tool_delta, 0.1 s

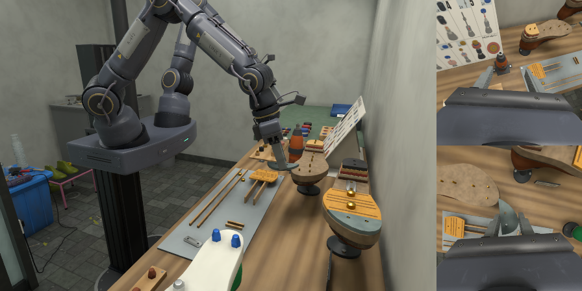R 162 271 643, 32 94 -8, -19 -2 -98, 40. L 229 182 1078, 47 74 -48, -71 0 -70, 70. Base. Camera 1249, -1 33 94, 100 2 0

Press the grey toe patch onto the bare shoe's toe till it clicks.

R517488505495501517490 L500500500 B500500500
